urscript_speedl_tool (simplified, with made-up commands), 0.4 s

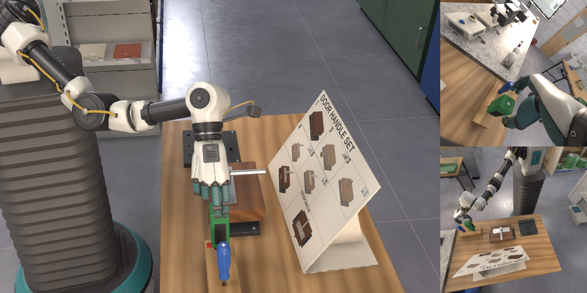R -14 763 826, 0 100 0, 9 0 -100, 62, tips 15 8 124, 24 85 125, 7 85 126, -10 40 66, -21 39 59. Base. Camera 1010, -1 60 80, 100 1 0

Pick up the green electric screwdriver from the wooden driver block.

speedl(in_tool([-0.001, 0.001, 0.084, -0.01, -0.02, 0.00]), a=5)
rq_move(91)
set_thumb([0.000, 0.000, 0.000])
set_index([0.000, 0.000, 0.000])
set_middle([0.000, 0.000, 0.000])
set_ring([0.000, 0.000, 0.000])
set_little([0.000, 0.000, 0.000])
set_base([0.000, 0.000, 0.000])
